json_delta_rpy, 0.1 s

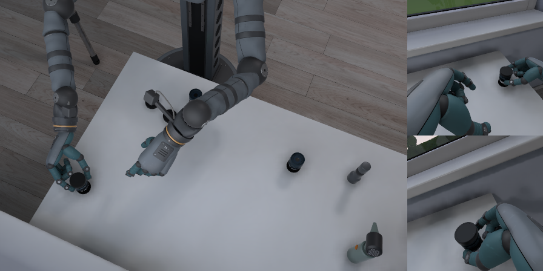R 690 -13 40, 36 74 -57, 90 -44 0, 22, tips 15 20 124, 15 70 126, 7 44 74, -10 40 66, -21 39 60. L 595 125 127, -1 -53 -85, -100 2 0, 44, tips 15 -6 124, 15 -87 125, 7 -43 74, -10 -40 66, -22 -39 59. Camera 873 413 1105, -38 -15 -91, -40 92 1

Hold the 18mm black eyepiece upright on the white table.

{"right": {"position": {"x": 0.1, "y": 0.0, "z": 0.6}, "grip": 0.05, "thumb": {"thumb_x": 1.5, "thumb_y": 15.2, "thumb_z": -4.4}, "index": {"index_x": 2.5, "index_y": -14.8, "index_z": -6.0}, "middle": {"middle_x": 0.0, "middle_y": 0.0, "middle_z": -2.1}, "ring": {"ring_x": 0.0, "ring_y": 0.0, "ring_z": -1.5}, "little": {"little_x": 0.3, "little_y": 0.0, "little_z": -2.1}}, "left": {"grip": 0.47}}
